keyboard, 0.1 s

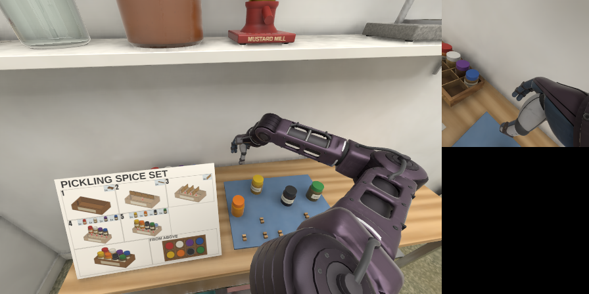R 61 418 474, -17 98 -5, -29 0 96, 52, tips 13 7 104, 20 71 105, 6 72 105, -8 34 55, -18 33 50. Base. Head -50 38. Camera 605, 0 62 78, 100 0 0

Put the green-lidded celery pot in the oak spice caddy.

> d23 r1 s2 q1 j1
